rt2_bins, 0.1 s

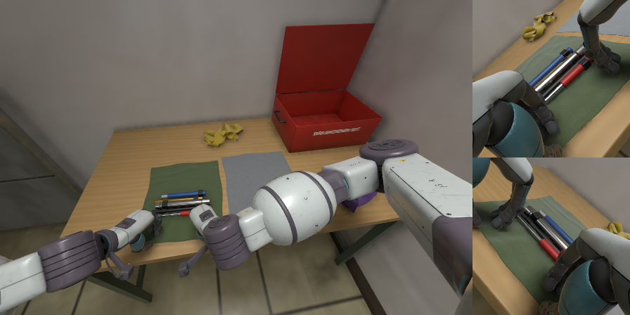R 472 30 820, 7 2 -100, 95 29 8, 17, tips 22 42 151, 30 77 153, 6 81 153. L 490 201 820, 6 -2 -100, -92 39 -6, 17, tips 22 -41 151, 30 -76 153, 6 -80 153. Base. Head -12 45. Camera 205 -17 1420, 69 -15 -71, -21 -98 0

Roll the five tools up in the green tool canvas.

0 129 129 128 128 128 128 255 128 128 128 128 128 128 128 128 128 128 128 128 128 128 128 255 128 126 128 128 129 128 128 129 128 128 128 128 128 128
